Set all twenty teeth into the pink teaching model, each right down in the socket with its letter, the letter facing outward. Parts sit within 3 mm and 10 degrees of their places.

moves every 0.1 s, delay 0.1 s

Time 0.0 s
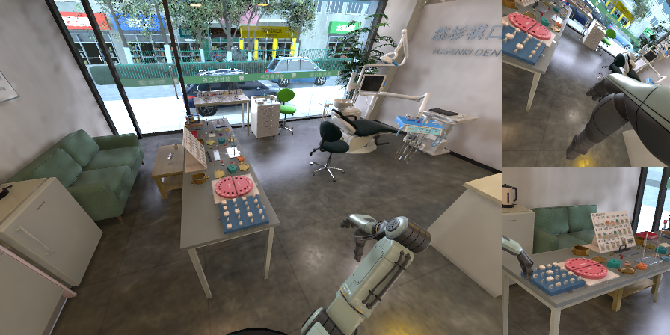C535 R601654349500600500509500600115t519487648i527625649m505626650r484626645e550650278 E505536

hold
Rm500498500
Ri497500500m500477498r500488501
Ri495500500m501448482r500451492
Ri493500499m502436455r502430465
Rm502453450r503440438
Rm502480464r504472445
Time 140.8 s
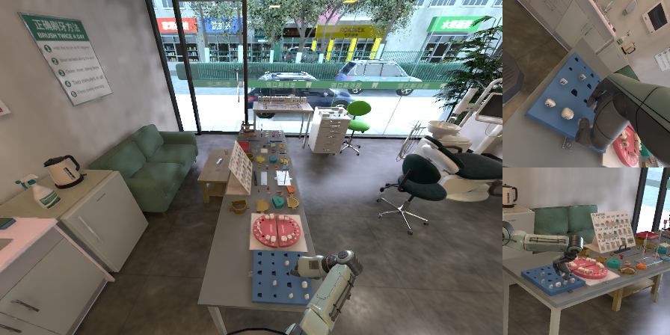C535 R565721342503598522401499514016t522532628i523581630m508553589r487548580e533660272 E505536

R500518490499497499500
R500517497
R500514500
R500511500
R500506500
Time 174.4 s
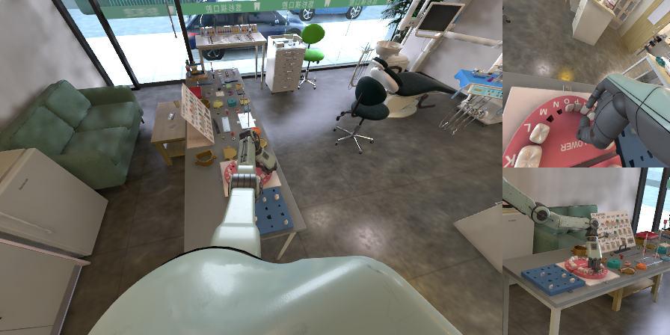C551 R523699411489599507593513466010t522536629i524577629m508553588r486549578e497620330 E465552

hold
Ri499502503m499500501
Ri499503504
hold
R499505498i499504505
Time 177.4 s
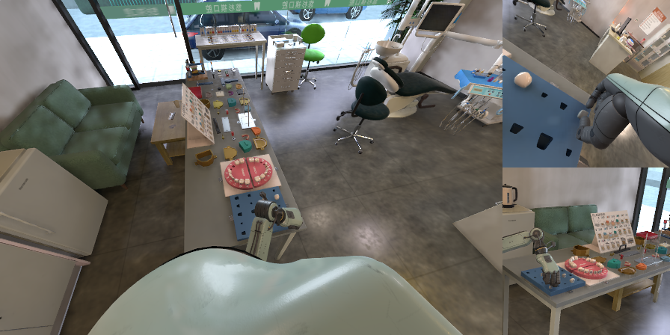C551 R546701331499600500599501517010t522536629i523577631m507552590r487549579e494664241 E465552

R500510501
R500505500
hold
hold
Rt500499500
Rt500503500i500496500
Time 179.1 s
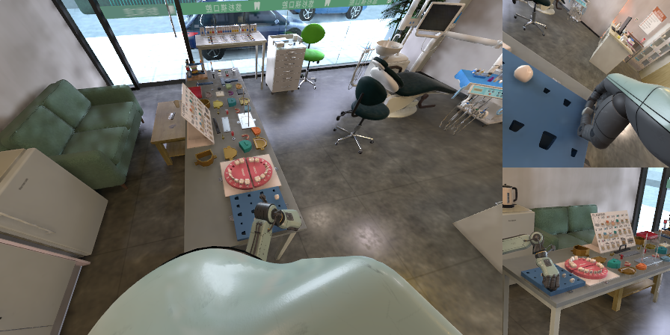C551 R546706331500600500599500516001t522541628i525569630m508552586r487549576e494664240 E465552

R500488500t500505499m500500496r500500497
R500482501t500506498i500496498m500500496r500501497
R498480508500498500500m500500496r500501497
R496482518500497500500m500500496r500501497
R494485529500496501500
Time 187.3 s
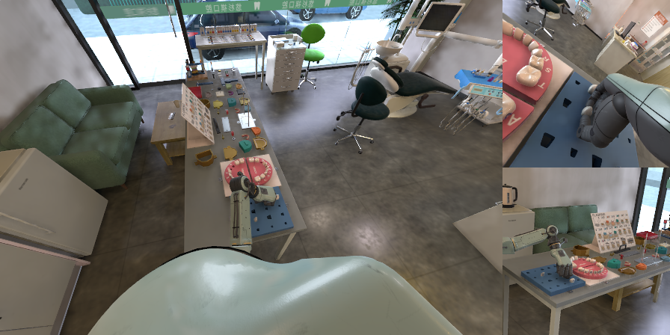C551 R521706362500600500599500517005t522538629i524572631m508553589r487548580e494661267 E465552

Rt500502498i500497498m500500498r500500498
R499501500t501507496i501494496m500500496r500500496
Rt501509496i501492496
R500499500t501509496i501491496m500500496r500500496
R500496500t501509497m500500496r500500497
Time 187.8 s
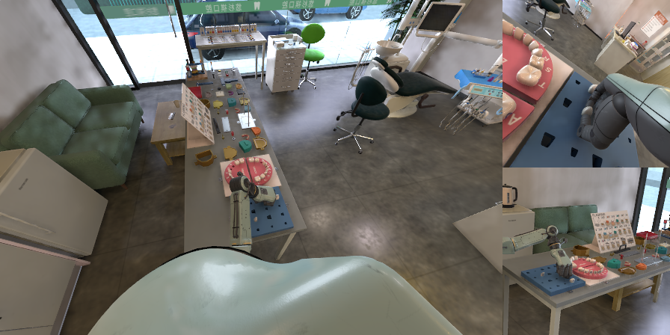C551 R521706362500600500599500517003t522539627i524570629m508553586r487548576e494661267 E465552

R500491500m500500496r500500497
R500485501i502491496m500500496r500501497
R500480502m500500496r500501497
R500479512499496500500
R500480524499492500500m500500497r500501497
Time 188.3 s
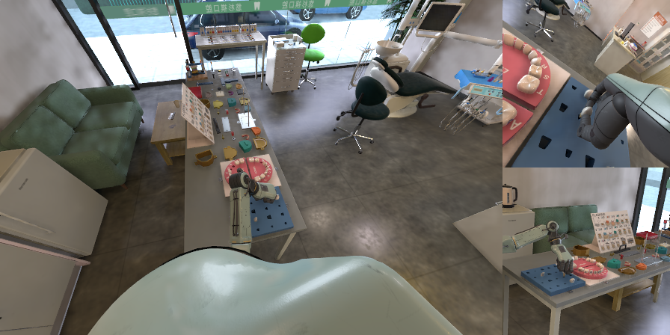C551 R521699363500600500598500518003t522539628i525570630m508553579r487549571e494661268 E465552

R500483536500488501500
R499487544500486501500m500501498r500501498
R499490548500484501500
R500491551501483501500r500502499
R500493553501482501500
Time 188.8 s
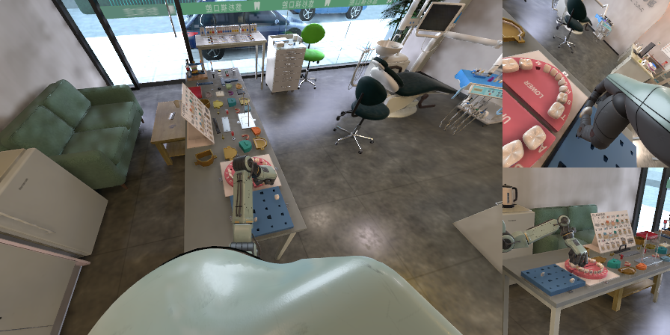C551 R521691385499600499591502542003t522539628i525570630m508554576r487551568e495656284 E465552

R499494553501482501500
R499496550501484501500
R499498546501485501500
R499500542501485501500
R500501538502487501500
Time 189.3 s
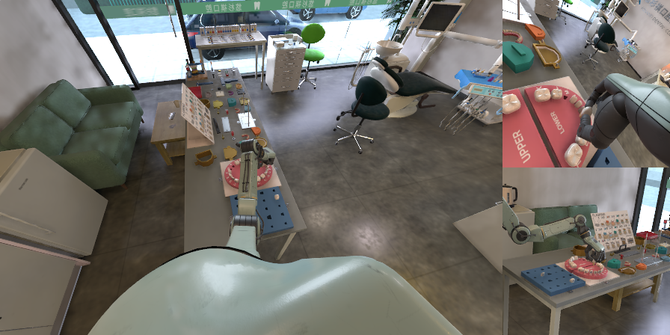C551 R520689413497600497573504568003t522539628i525570630m508554576r487552567e498646303 E465552

R500503534502489501500
R499506529501491501500
R499511518501494501500
R499516508501497500500
R500517502
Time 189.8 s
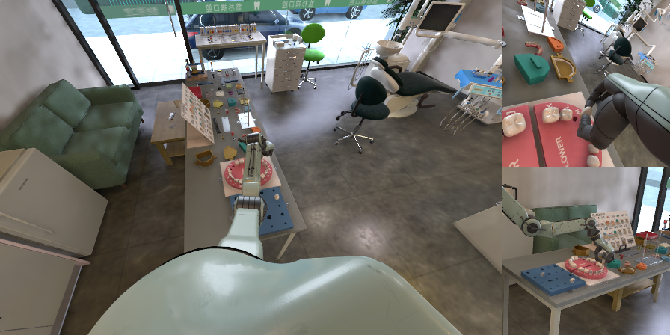C551 R520692427496600497561504579003t522539628i525570630m508554576r487552567e501635316 E465552

R500513500
R500508499
hold
hold
hold
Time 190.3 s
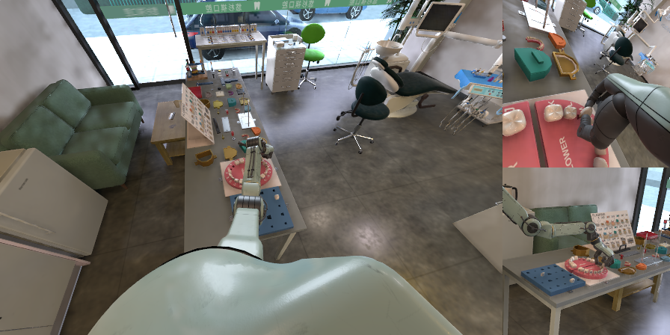C551 R520698428497600498560504580003t522539628i525570630m508554576r487552567e501635316 E465552

R499501499
R499503499
R500506500
R500508500t502509496
R500508500
R500508500
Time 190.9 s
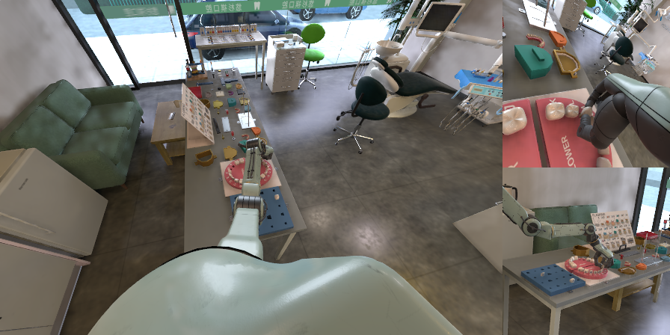C551 R520700428497600498560504580003t523539628i525570630m508554576r487552567e501635316 E465552

R500508500
R500509500
R500510500
R500509500
R499506499
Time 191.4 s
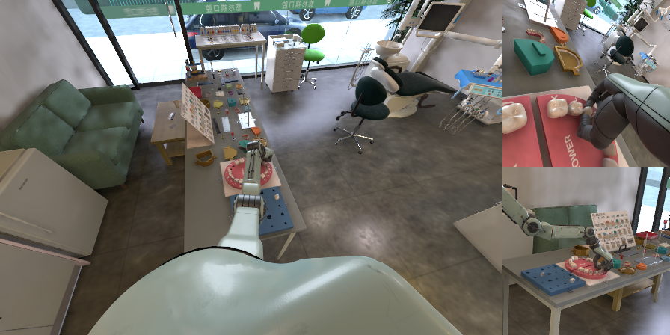C551 R520704428497600498560503580003t523539628i525570630m508554576r487552567e501634317 E465552

R499506499
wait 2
R499504499t501505499i500496499
R499502499t500500501i500499500
Rt500499500i500501500
R500500500
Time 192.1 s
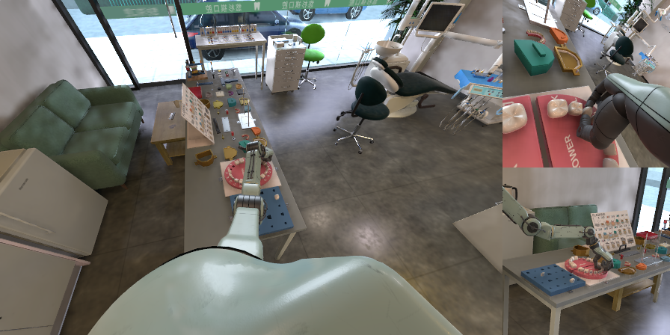C551 R520704428497600499560503580004t523539628i525570630m508554576r487552567e501635317 E465552

R500494499t500499500i500501500
R500487499t500498500i500501500
R501480497500501500500t500495500i499505500m500500501r500500501
R502477492500503499500t500494500i499509500m500499506r500498505
R505481479499507498500m500500507r500499506
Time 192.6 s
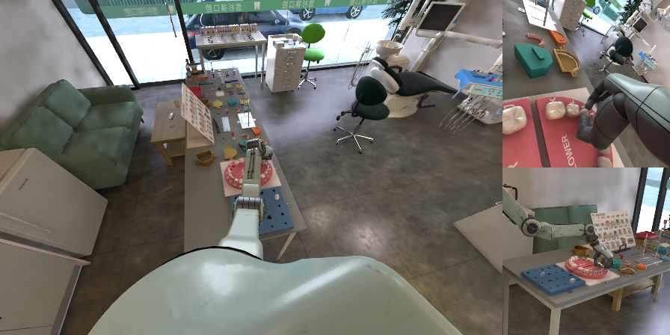C551 R520699427497600498561503580008t523535628i525573630m508554576r487552568e501636315 E465552

R509488467497511497500t500499501i499505501m500500507r500499506
R512492459497514497500m500500507r500499506
R513495454496516496500m500499506r500498505
R514498451495517496500r500498504
R514499451495517496500
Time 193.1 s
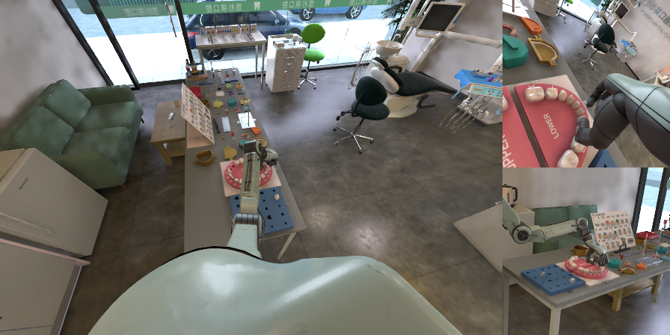C551 R526692408501600495576502564016t523532629i523581631m508553587r487550577e499646303 E465552

R514501452495517496500
R513503453495517497500r500500501
R512504456495516497500
R512505459495515497500m500500501
R511508464495514498500
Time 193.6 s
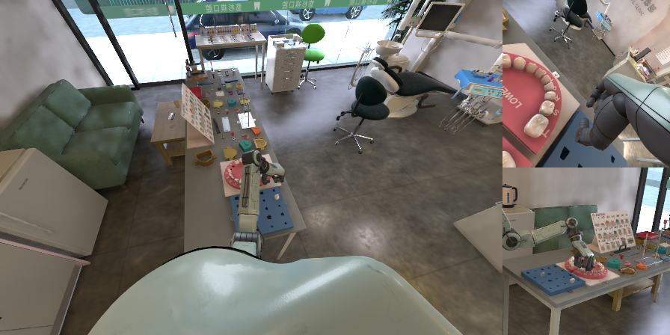C551 R532692384504599488592501540015t523532629i523581631m508552589r487548579e498653290 E465552

R509510468495512498500
R507513474496509499500
R506516481497506499500
R503518490498504499500
R501518497
